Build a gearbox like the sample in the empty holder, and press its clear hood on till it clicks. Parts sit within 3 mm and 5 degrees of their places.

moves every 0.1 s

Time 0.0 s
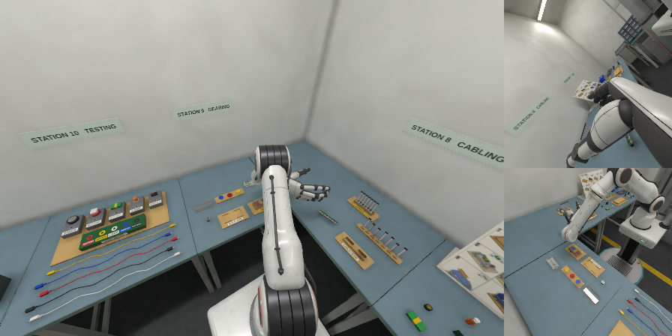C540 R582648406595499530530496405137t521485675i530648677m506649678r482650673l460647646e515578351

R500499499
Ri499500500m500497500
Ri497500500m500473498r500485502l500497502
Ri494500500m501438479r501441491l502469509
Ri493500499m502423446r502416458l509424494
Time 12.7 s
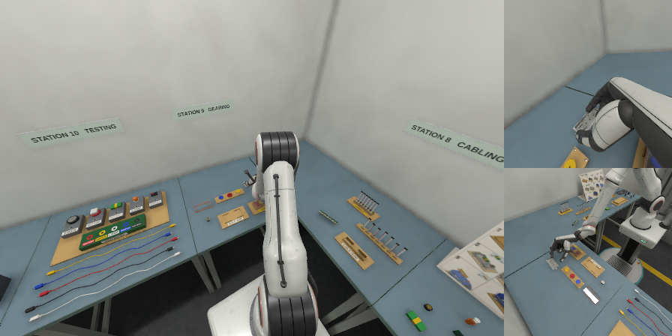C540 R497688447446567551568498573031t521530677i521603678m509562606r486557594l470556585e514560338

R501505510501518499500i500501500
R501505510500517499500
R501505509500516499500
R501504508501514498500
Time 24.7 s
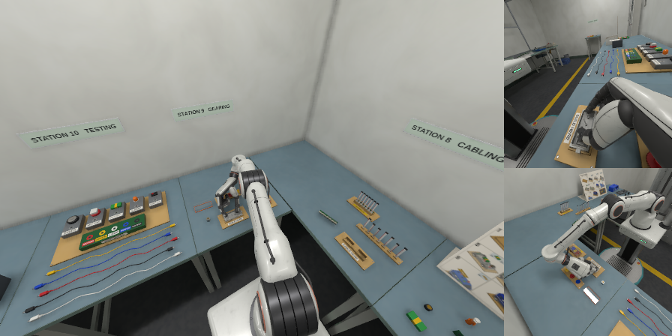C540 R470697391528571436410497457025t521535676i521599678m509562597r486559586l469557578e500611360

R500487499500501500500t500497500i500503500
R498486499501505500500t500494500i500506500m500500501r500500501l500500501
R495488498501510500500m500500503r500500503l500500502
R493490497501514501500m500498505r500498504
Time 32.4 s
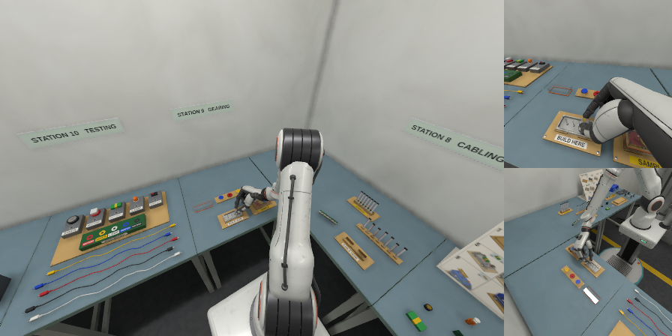C540 R480693395446581477457498590003t521548677i523581678m509562598r486558588l470557579e526555333

R500504500
hold
R500500499
hold
hold
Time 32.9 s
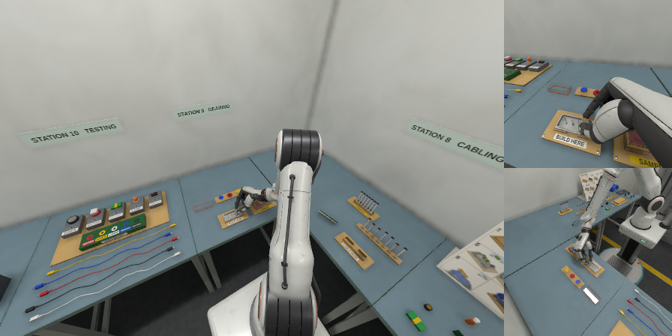C540 R480695395446581477457498590003t521548677i523581678m509562598r486558588l470557579e526556334

hold
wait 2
R500500499497499498500
R500501499495498497500
R500501499
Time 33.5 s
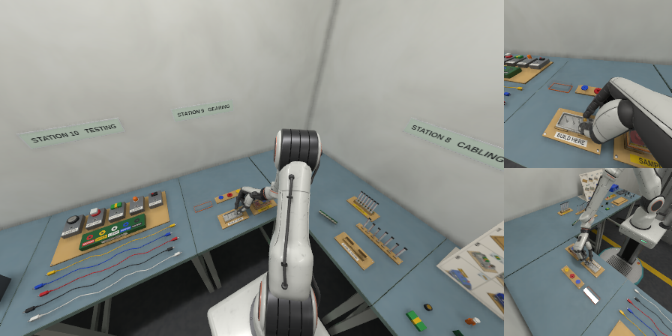C540 R480695395449581472456503590003t521548677i523581678m509562598r486558588l470557579e526556334

R501502500
R501502499
R500503499
R500503499
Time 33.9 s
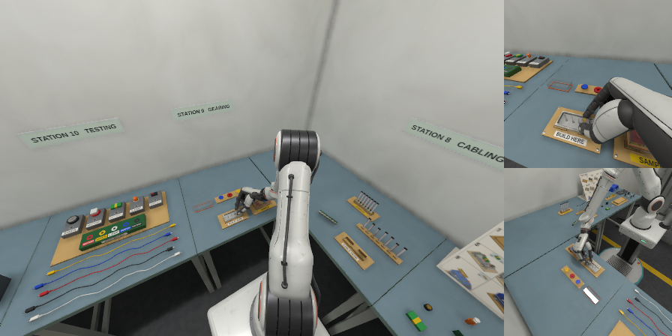C540 R480697395449581472456503590003t521548677i523581678m509562598r486558588l470557579e526557334

hold
hold
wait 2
R500500499
hold
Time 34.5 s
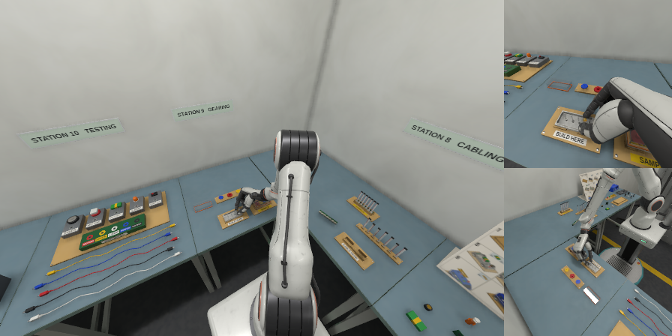C540 R480697395449581472456503590003t521548677i523581678m509562598r486558588l470557579e526557335

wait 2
R500498499t500502500i500499500
Rt500499500i500499500
R500497499i500501500
R500496499t500498500i500502500
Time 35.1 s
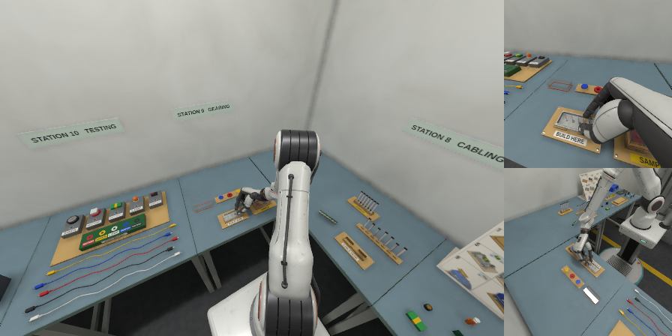C540 R480697395449581472456503590004t521547677i523581678m509562598r486558588l470557579e526557335

R500491500t500498500i499503500
R499487502t500497500i499503500
R495486511500503501500t500493500i499510500m500500503r500499502l500499502
R490488522500505502500t500489500i499515500m500499504r500500503
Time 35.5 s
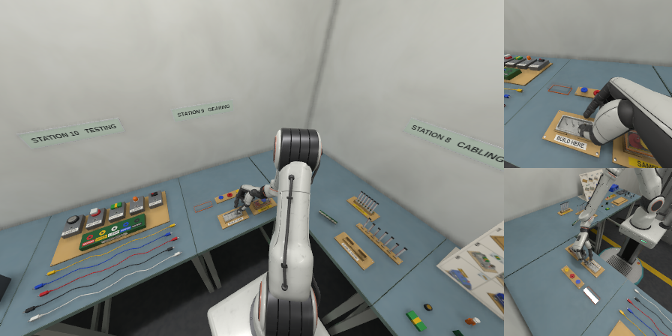C540 R479692397448581473458503591010t521543677i522585678m509562599r486558588l470557579e525555332

R485493532500507504500t500492500m500499505r500500503l500500502
R483497539500509504500m500500503r500500503l500500502
R482499542501510504500m499500503r500500503l500500502
R482501539502509504500l501500502
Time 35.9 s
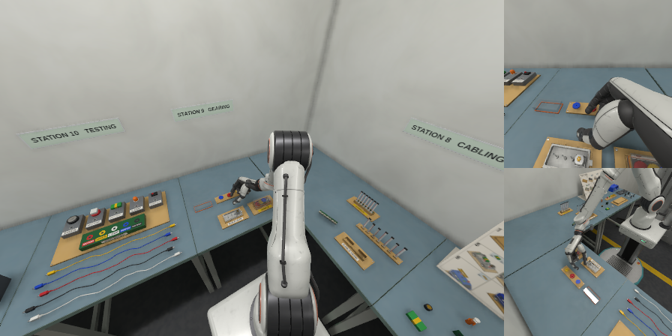C540 R471690414441578479468501595024t521535677i522598678m509562604r486557592l469556582e522559337

R486504531502508503500r500500501l501500502
R489505524501507503500t501500500l501499501
R494505515501505502500l500499501
R496506508
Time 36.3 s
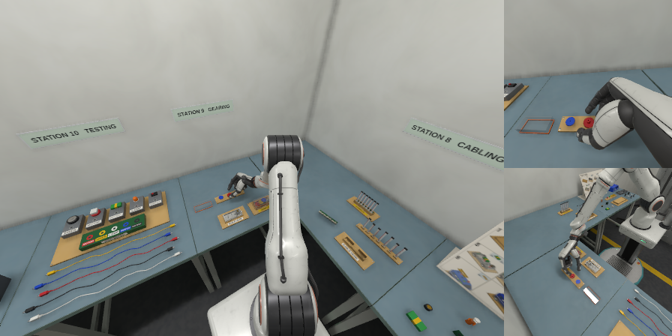C540 R466692425436575485476500597024t521535677i522598678m508561605r486557593l470555584e519565342

R498505503
R499503501501501500500
R500501500
hold
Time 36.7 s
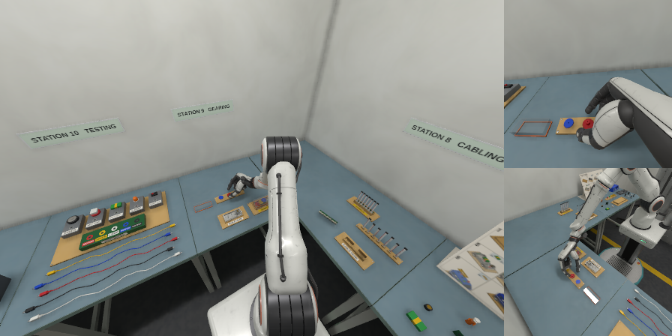C540 R465694426436576486477499597024t521535677i522598678m508561605r486557593l469555584e519566343

hold
hold
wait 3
R500503503t500507500i500494500
R500507507501500500500t500512500i500488500
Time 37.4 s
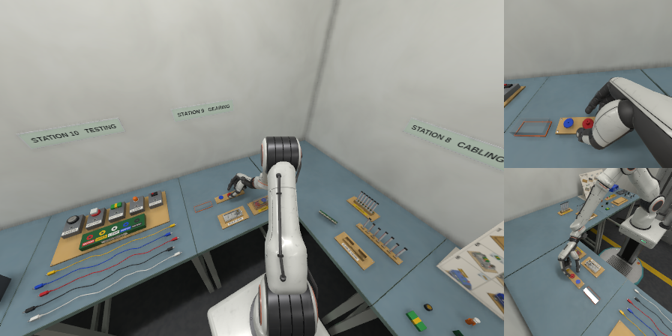C540 R465695427436576487478498597022t522536677i522597678m508561605r486557593l469555584e519567344

R499510506t500504499i500496499m500500499r500500499l501500499
R500509502t500501500i500498500m500501500r499500500l501500500
R500507500t500499500i500499500
R500503500t500504500i500495500m500500499r500500499l500500499
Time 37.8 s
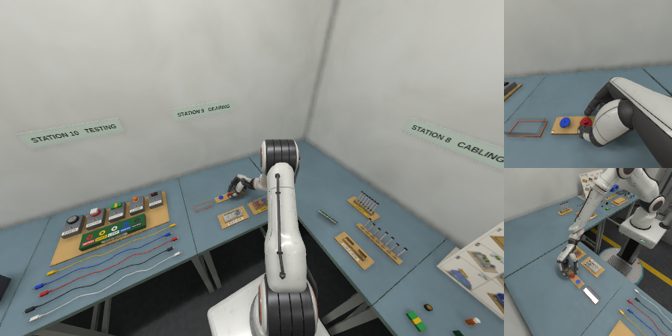C540 R465699429436576487478498597014t521542677i522591678m509562605r486557593l470555584e518571346

R500501499t500502500i500497500m500500501r500500501l500500501
Rt500502499i500498499m500500501
Rt500503499i500497499m500500498r500500498l500501499
Rt500504500i501496500m499500500r500499500l501500500
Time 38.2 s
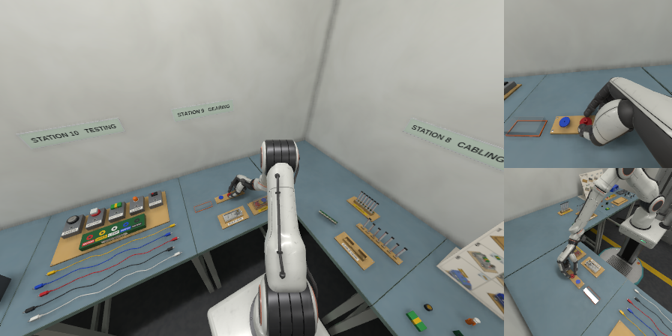C540 R465700429436576487478498597009t522544676i522587678m509562605r486557594l470555585e518571347

Rr500500501
Rt500503501i501498501r500500501
Rt500504500i500496500m500500501
Rt500505500i500495500
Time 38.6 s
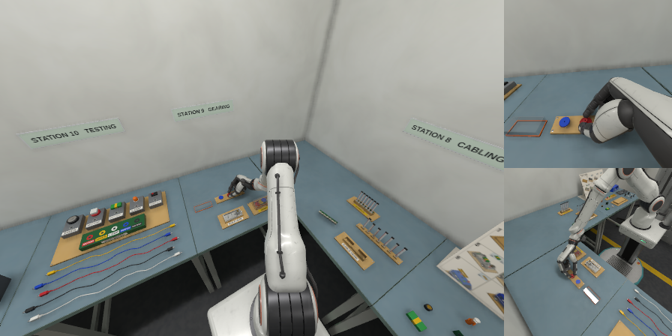C540 R465700429436576487478498597002t522549677i524583678m508562605r486557594l470555585e518571347

Rt499505500i499495500m501500500
Rt499501499i499499499
Rt500503499i500497499m501500497r500500498l500501498
Rm500500496r500500496l500501497
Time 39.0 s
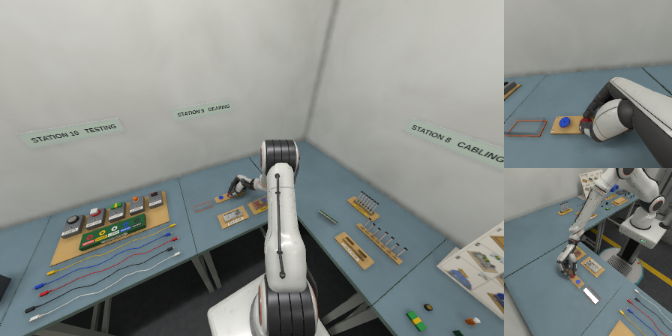C540 R465699429436576487478498597000t521551677i523581678m509562605r486557593l470555584e518571347

Rt500505499i501495499m500500495l500500496
Rm500500496r500501497l500500497
hold
Rm500500498r500501498l501501498
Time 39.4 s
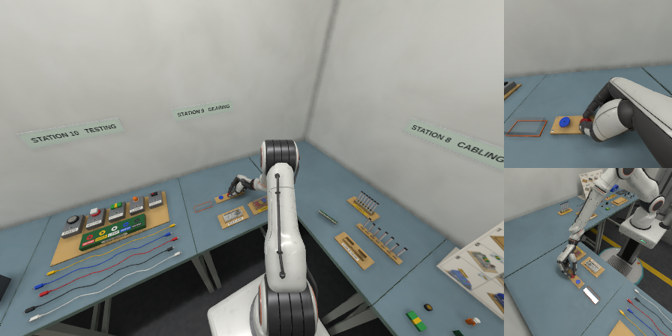C540 R465699429436576487478498597000t521551677i523581679m509562599r486558589l470556580e518571347

hold
R500498499
R500497499
R500496499
R500495499
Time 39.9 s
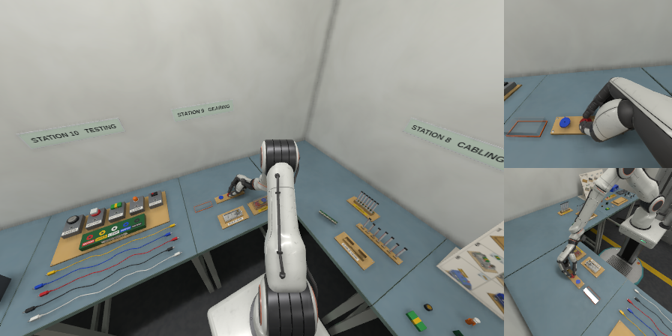C540 R465699429436576487478498597000t521551677i523581679m509562599r486558588l470557579e518570346

R500492499
R500488498
R501482493
R501477485
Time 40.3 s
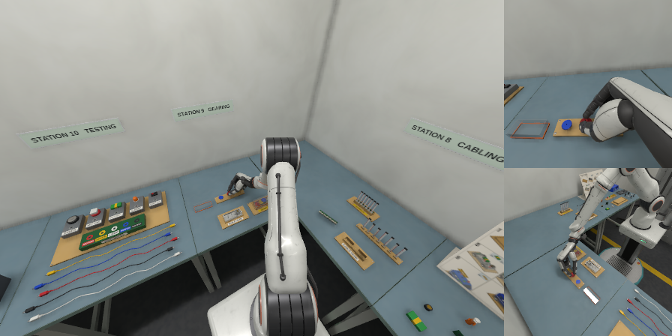C540 R465694427436576487478498597000t521551677i523581679m509562599r486558588l470557579e518567343

R502480471
R502487459500500500500
R503494451
R502498449
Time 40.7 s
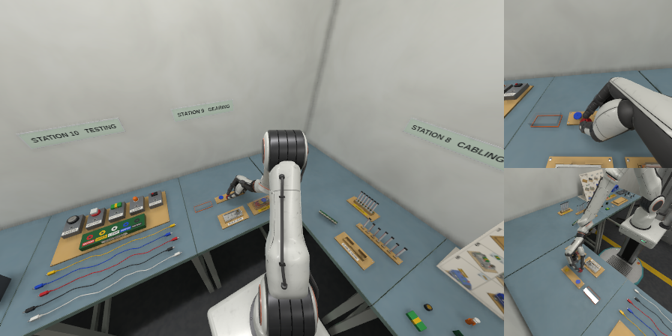C540 R466688412436576488479497598000t521551677i523581679m509562599r486558588l470557579e519556334

R502500450
R502501455
R502501463
R501502471
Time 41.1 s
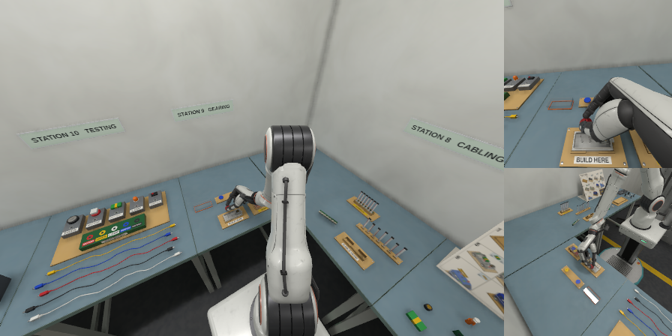C540 R467688395436576489479497598000t521551677i523581679m509562599r486558588l470557579e519550327

R500503481
R500503488
R501503493
R501503496
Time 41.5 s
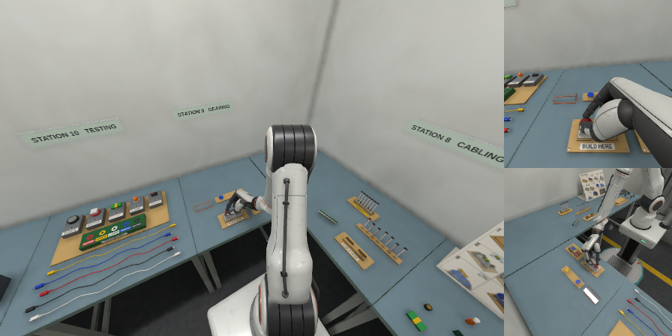C540 R468690388436576488478497598000t521551677i523581679m509562599r486558588l470557579e520550326

hold
hold
hold
hold
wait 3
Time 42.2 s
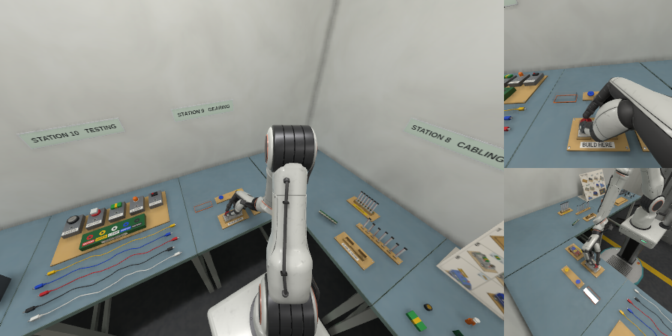C540 R468690387436576487478498598000t521551677i523581679m509562599r486558588l470557579e520550327

R499500499501500500500
R499502499502500500500
R499502500502500500500
R499502500
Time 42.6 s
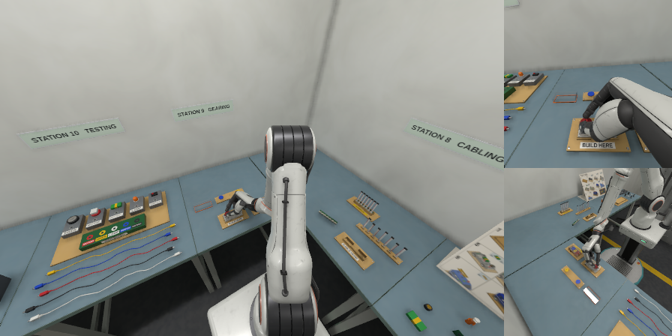C540 R467691388436576489478495597000t521551677i523581679m509562599r486558588l470557579e520551327

R500502500
R500502500
R500502500
R500502499
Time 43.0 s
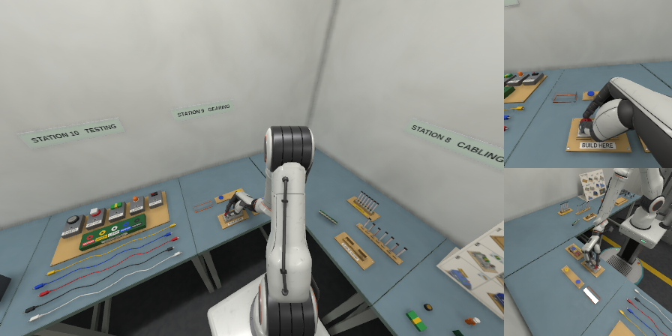C540 R467692388436576489478496597000t521551677i523581679m509562599r486558588l470557579e519552329

hold
hold
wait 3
R500502499
R501505499
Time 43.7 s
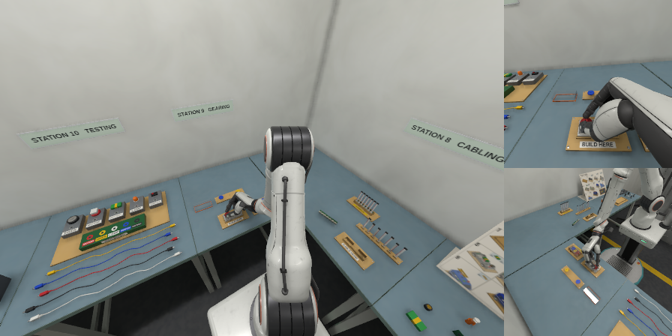C540 R467693388436576489478496597000t521551677i523581679m509562599r486558588l470557579e519552329

R501508499
R500509500
R500508499
R500505499t500503499i500496499
